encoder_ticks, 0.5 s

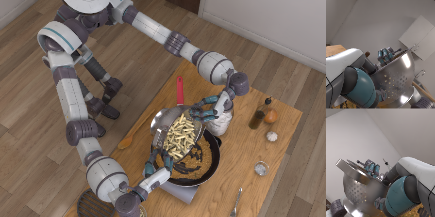R joints 109 39 -23 33 123 -110 1, 824 -437 302, -52 82 -25, 81 57 16, 2, tips 23 51 151, 31 73 153, 6 73 154. L joints 115 -2 -40 33 120 -88 5, 851 -189 308, -79 -55 -28, -55 83 -9, 0, tips 22 -50 151, 32 -67 153, 6 -68 154. Torso joints 358. Camera 1063 -869 1479, -24 45 -86, 85 52 4
3293,2493,1792,2425,3442,802,2062,2,23,51,151,31,73,153,6,73,154,3359,2031,1598,2425,3418,1047,2100,0,22,-50,151,32,-67,153,6,-68,154,358

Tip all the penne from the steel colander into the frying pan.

3290,2494,1790,2421,3458,802,2203,0,28,82,136,30,61,149,7,58,146,3366,2025,1587,2396,3457,1039,2219,0,29,-82,136,30,-52,147,7,-54,146,354
